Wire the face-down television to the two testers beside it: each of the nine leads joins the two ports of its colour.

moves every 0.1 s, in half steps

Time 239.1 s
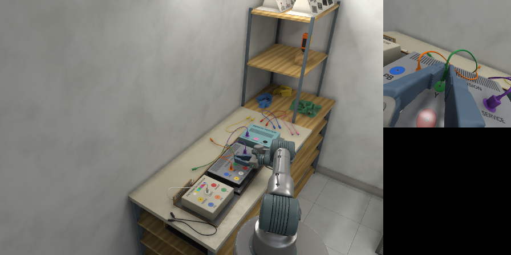C534 R555808627413523544545501589007e594724533

R496518500
R499514498
R501508497
R501508497500502500500
hold
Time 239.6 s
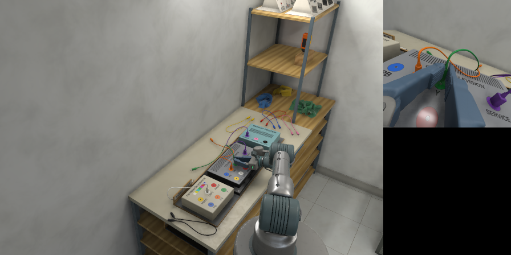C534 R555810627413522545546501589007e593728533

hold
R501508497
R504514495
R506520494
R510526493
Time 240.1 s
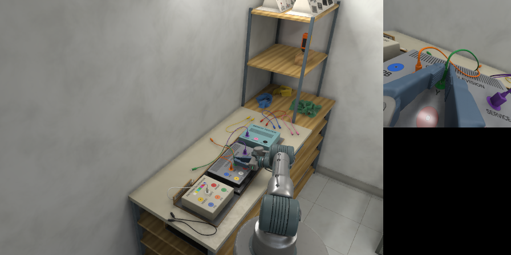C534 R555810627413521545546501589007e594730532

hold
hold
R508520494
R508512494497500495510
R508510493497500495509
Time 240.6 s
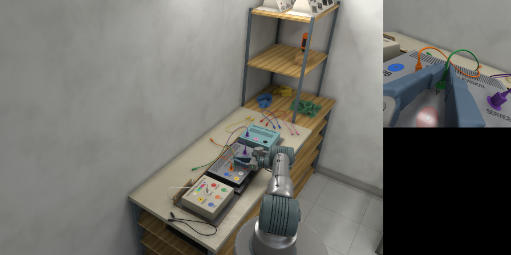C534 R555810627413520544545501589009e594731532

hold
hold
hold
R500486496
R502480499
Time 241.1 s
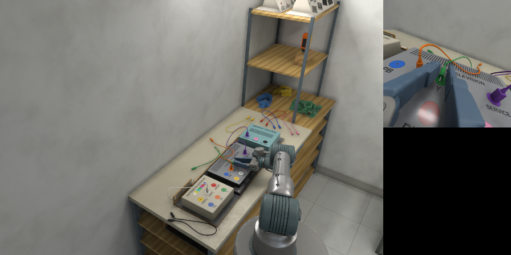C534 R556811626413522544546501589016e594729532

R501472502
R498470501
R491472500
R488478502
R489488501
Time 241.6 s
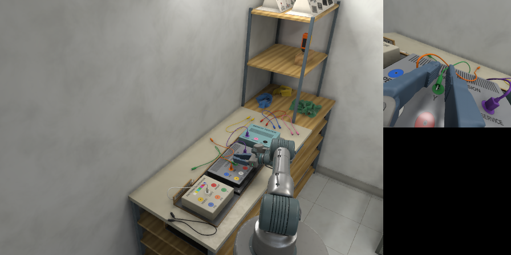C534 R554805627413523544546501589016e594723533

hold
hold
hold
R504486495497500495500
R510474493495500487500
R512468493487500473500
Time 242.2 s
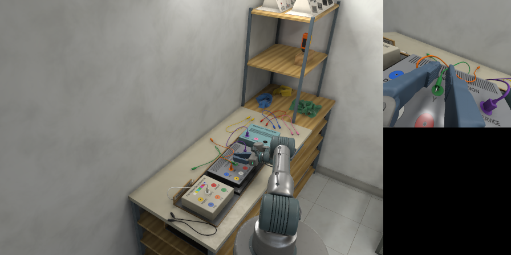C534 R555803627414527544546501589016e593718533

R513474491479500461500
R513476491476500454500
R514480488475500450500
R515482490475500450500
R516482492476500454500
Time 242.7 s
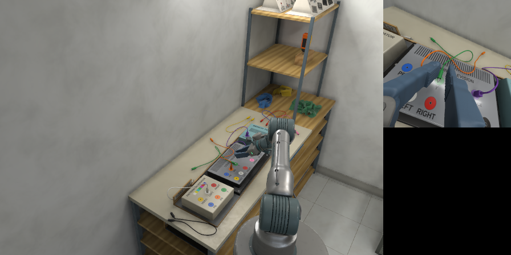C534 R558798625432564535546501589016e587693532

R514486493481500463500
R511488494488500473500
R506494494494500485500
R503496496497500495500
hold
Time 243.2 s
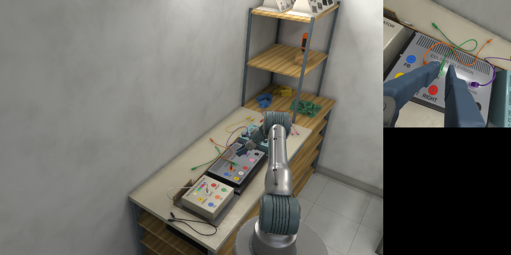C534 R560797624447580528547500589016e583686531

hold
hold
hold
R500496496
R499498494
hold
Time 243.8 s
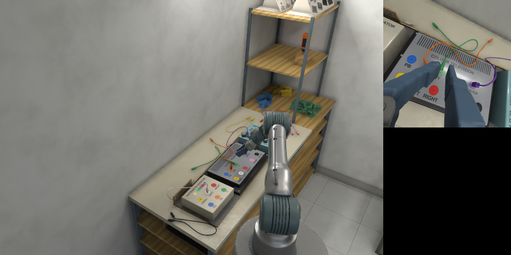C534 R560797624447580527546500589016e583686531

hold
hold
R496494497500502491500
R492494497499506480500
R486494498498510467500
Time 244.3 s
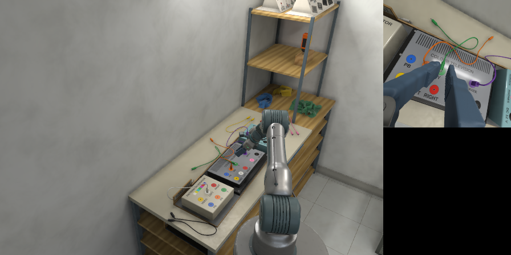C534 R559797624455585528549497587016e580683531

R485496497496512459500
R486496499495510457500
R488498499497510461500
R490502499499510464500
R492504498498510467500
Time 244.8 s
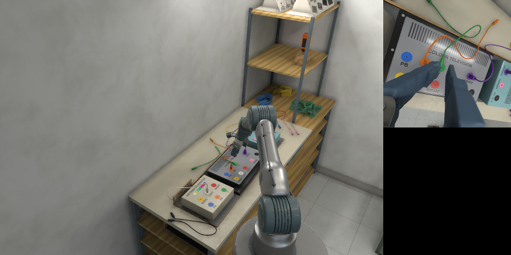C534 R556797624489595528553482583016e566677530

R495508498497510467500
R497510499496510465500
R498514497496510463500
R500514500499510463500
R499518498500508469500
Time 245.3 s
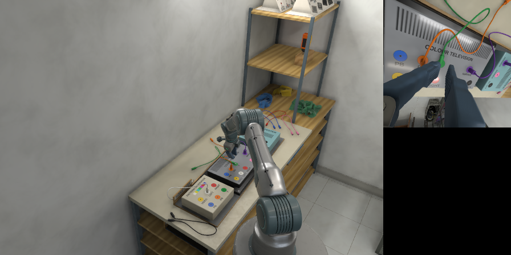C534 R555801625520595526551468579016e554682531

R500516500499506477500
hold
R501500497499502496500
hold
hold
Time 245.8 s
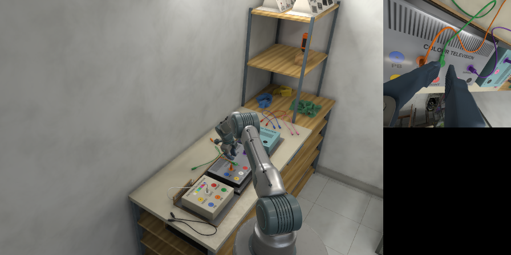C534 R554803625528593524551464579016e550687532

R497514500
R492530503501502502500
R493546505
R497546507
R502540506
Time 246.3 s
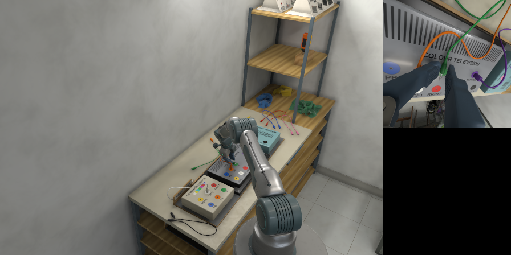C534 R553813626528593524552464578016e549695534

R505530504
R507522503
R506516501
R504514495
R501510492500500500491
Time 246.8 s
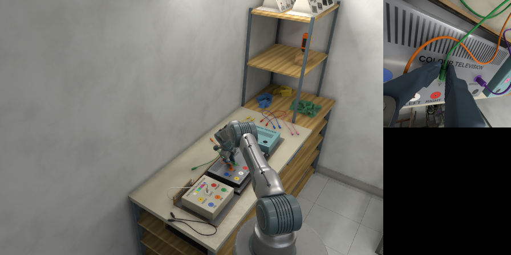C534 R554817627527593524551464578016e549701535

hold
hold
hold
hold
hold
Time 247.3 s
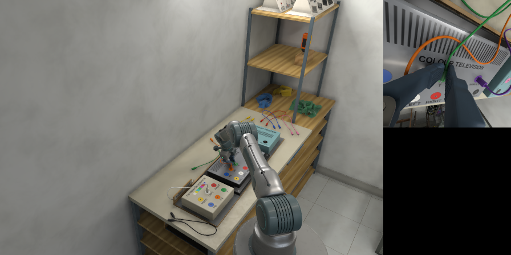C534 R554817627528593525552464578008e549701535

R502500496500500500497
hold
R502498496
R502486496
R502472496498500501500
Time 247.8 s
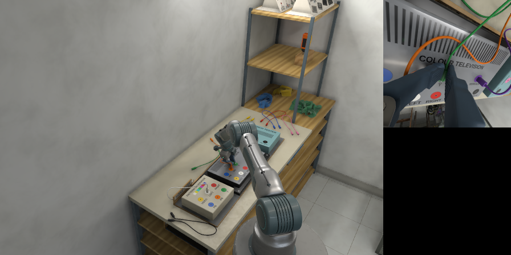C534 R554816627527593524552464578008e549701535

R504462495494500509500
R504464492488500521500
R506472491484498533500
R504478492484494543500
R501482492485490552500
